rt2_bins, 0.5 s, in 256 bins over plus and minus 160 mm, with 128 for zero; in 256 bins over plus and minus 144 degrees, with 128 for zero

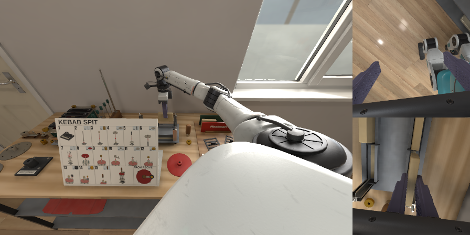R 540 -495 122, -1 -1 -100, 60 -80 0, 15. L 248 279 365, 0 0 -100, 0 -100 0, 128. Base. Head -52 38. Camera 123 -68 561, 49 -62 -61, -79 -61 0

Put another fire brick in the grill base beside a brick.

0 128 128 116 128 128 128 254 128 128 128 128 128 128 0 128 128 128 128 128
